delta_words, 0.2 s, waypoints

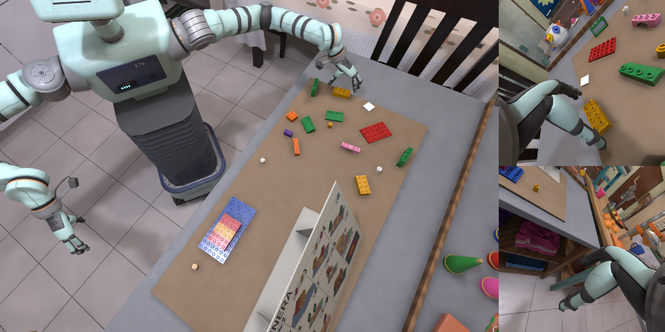R -532 728 148, 0 100 0, 37 0 -93, 76, tips 12 -5 104, 17 84 105, 3 84 105. L 313 761 704, 0 100 0, -92 0 40, 81, tips 12 10 103, 18 -89 104, 4 -89 105. Base. Camera 819, -5 90 44, 100 6 0

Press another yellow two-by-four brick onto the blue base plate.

R right 0 tipaway 0 open 1t500500500i500500500m500500500 L left 1 near 3t500499500i500500500m500500500 B500500500
